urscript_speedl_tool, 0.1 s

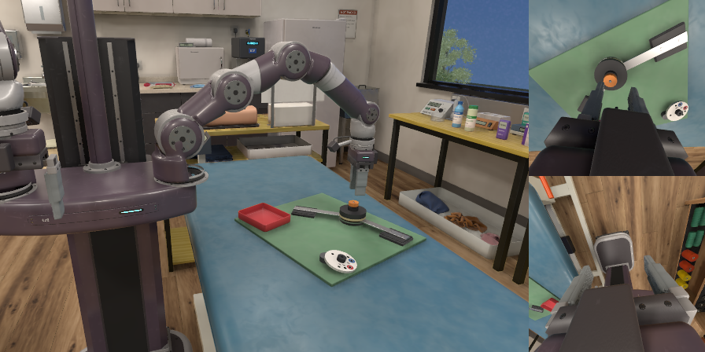R -367 242 516, 0 100 0, -95 0 -30, 94. L 279 396 1038, 0 100 -1, 6 -1 -100, 45. Base. Camera 518, 0 33 94, 100 -1 0

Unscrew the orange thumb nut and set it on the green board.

speedl(in_tool([0.000, 0.000, 0.000, 0.00, 0.00, 0.00]), a=5) # right
rq_move(0) # right
speedl(in_tool([0.019, -0.026, 0.007, -0.01, 0.01, -0.10]), a=5) # left
rq_move(133) # left
set_base([0.000, 0.000, 0.00])
